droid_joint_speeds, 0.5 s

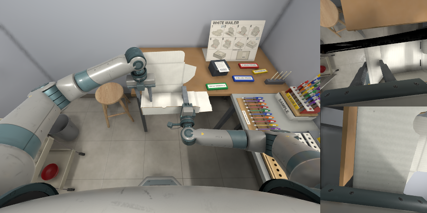R joints 35 35 -89 111 -56 -82 9, 616 -139 948, 100 -1 0, 0 2 100, 66. L joints 60 24 -69 103 66 -99 71, 571 70 950, 0 -6 -100, 1 -100 6, 46. Torso joints 824. Base. Head -1 56. Camera 127 -2 1537, 56 -1 -83, -1 -100 0

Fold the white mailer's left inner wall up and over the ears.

[0.00, 0.00, 0.00, 0.00, 0.00, 0.00, 0.00, 0.56, 0.00, -0.01, -0.01, -0.01, -0.01, -0.02, 0.01, 0.73, 0.000, 0.000, 0.000, 0.000, 0.00, 0.00]
